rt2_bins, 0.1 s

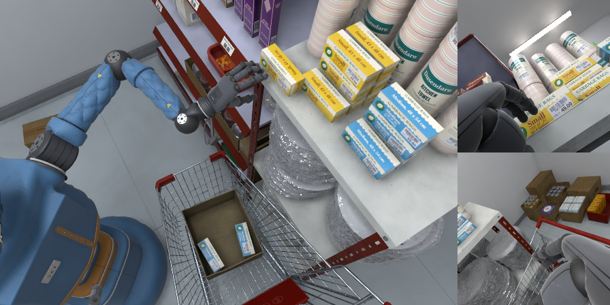R 508 -55 1325, 0 88 -48, 91 -19 -36, 96, tips 17 -13 122, 29 106 123, 6 107 125, -18 107 121. L 605 553 1189, 74 63 -25, -17 -18 -97, 74, tips 17 -2 124, 28 -92 125, 6 -92 125, -17 -92 121. Camera 690 -5 1948, -13 41 -90, 97 26 -2

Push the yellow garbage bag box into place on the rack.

0 128 128 128 128 128 128 0 128 128 128 128 128 128 128 128 128 128 128 128 120 120 130 128 128 128 59 128 128 128 128 128 128 128 128 128 128 128 128
